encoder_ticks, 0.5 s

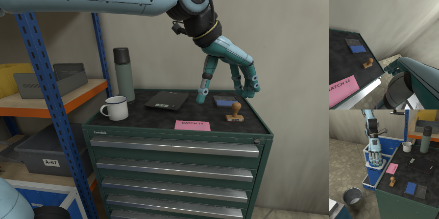R joints -34 -16 12 96 -5 50 7, 678 294 156, 1 -1 -100, 88 48 1, 114, tips 18 -13 147, 25 124 148, 5 125 149, -15 125 145, -33 123 122. Camera 594 -174 324, -16 89 -42, 99 15 -4
1660,1871,2181,3144,1990,2621,2128,114,18,-13,147,25,124,148,5,125,149,-15,125,145,-33,123,122

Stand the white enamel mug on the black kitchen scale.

1529,1780,2180,3220,2107,2642,1947,114,18,-13,147,25,124,148,5,125,149,-15,125,145,-33,123,122
